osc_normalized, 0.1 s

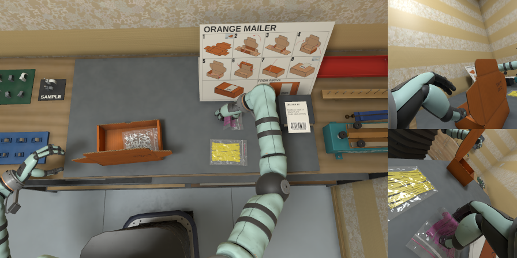R 540 -347 822, 0 -2 -100, 8 100 -2, 25, tips 13 16 104, 17 50 103, 4 56 104. L 399 193 976, 14 -80 -58, -79 26 -55, 42, tips 13 -12 104, 18 -66 105, 3 -67 105. Base. Camera 222 -198 1808, 28 -2 -96, -9 -100 0

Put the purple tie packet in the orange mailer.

[0.000, 0.000, 0.000, 0.000, 0.000, 0.000, 0.78, 0.001, 0.011, -0.003, 0.000, -0.012, -0.002, 0.000, -0.013, -0.003, 0.000, 0.000, 0.000, 0.000, 0.000, 0.000, -0.05, 0.000, 0.000, 0.000, 0.000, 0.000, 0.000, 0.000, 0.000, 0.000, 0.000, 0.000, 0.000]
